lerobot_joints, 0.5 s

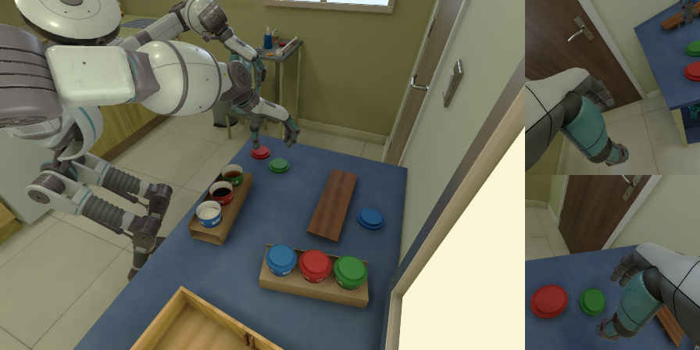R joints -7 137 45 119 81 -45 62, 723 -137 118, -1 -1 -100, 97 26 -1, 81, tips 22 7 153, 30 109 155, 6 109 154. L joints 148 68 -92 132 77 -77 57, 619 225 166, 0 1 -100, -99 16 0, 80, tips 21 -7 153, 30 -108 155, 6 -108 154. Torso joints 283. Camera 725 -859 631, -4 74 -67, 100 3 -3
{"right_j1.pos": -6.9, "right_j2.pos": 137.2, "right_j3.pos": 44.8, "right_j4.pos": 118.9, "right_j5.pos": 81.2, "right_j6.pos": -45.1, "right_j7.pos": 62.5, "right_grip.pos": 68, "right_thumb_x.pos": 21.7, "right_thumb_y.pos": 7.2, "right_thumb_z.pos": 153.1, "right_index_x.pos": 30.0, "right_index_y.pos": 109.0, "right_index_z.pos": 154.8, "right_middle_x.pos": 5.8, "right_middle_y.pos": 108.7, "right_middle_z.pos": 154.3, "left_j1.pos": 147.5, "left_j2.pos": 68.5, "left_j3.pos": -91.8, "left_j4.pos": 132.4, "left_j5.pos": 77.1, "left_j6.pos": -77.4, "left_j7.pos": 57.2, "left_grip.pos": 67, "left_thumb_x.pos": 21.1, "left_thumb_y.pos": -7.4, "left_thumb_z.pos": 152.9, "left_index_x.pos": 29.8, "left_index_y.pos": -108.3, "left_index_z.pos": 154.6, "left_middle_x.pos": 5.6, "left_middle_y.pos": -108.0, "left_middle_z.pos": 154.2, "t1.pos": 282.7}

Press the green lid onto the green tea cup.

{"right_j1.pos": -16.1, "right_j2.pos": 137.9, "right_j3.pos": 47.9, "right_j4.pos": 116.7, "right_j5.pos": 72.2, "right_j6.pos": -42.6, "right_j7.pos": 65.1, "right_grip.pos": 69, "right_thumb_x.pos": 21.8, "right_thumb_y.pos": 6.9, "right_thumb_z.pos": 153.1, "right_index_x.pos": 29.9, "right_index_y.pos": 109.7, "right_index_z.pos": 154.8, "right_middle_x.pos": 5.8, "right_middle_y.pos": 108.9, "right_middle_z.pos": 154.4, "left_j1.pos": 147.5, "left_j2.pos": 68.5, "left_j3.pos": -91.8, "left_j4.pos": 132.4, "left_j5.pos": 77.1, "left_j6.pos": -77.3, "left_j7.pos": 57.2, "left_grip.pos": 68, "left_thumb_x.pos": 21.3, "left_thumb_y.pos": -6.8, "left_thumb_z.pos": 152.9, "left_index_x.pos": 29.7, "left_index_y.pos": -108.2, "left_index_z.pos": 154.5, "left_middle_x.pos": 5.7, "left_middle_y.pos": -108.2, "left_middle_z.pos": 154.2, "t1.pos": 282.9}
